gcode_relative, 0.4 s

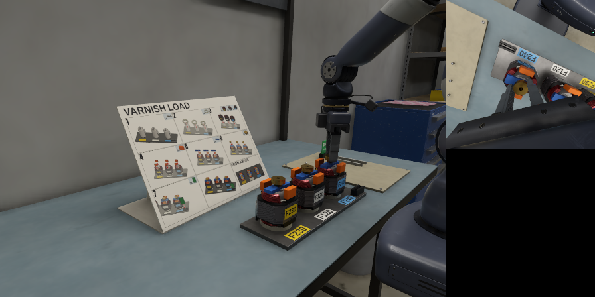R 364 -61 115, 0 0 -100, -65 76 0, 29. Base. Camera 8 691 331, 70 -67 -25, -70 -72 0

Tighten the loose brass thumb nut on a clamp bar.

G91 G1 X0.0 Y0.2 Z-0.7 A-0.1 B0.2 C-47.6 S19.9
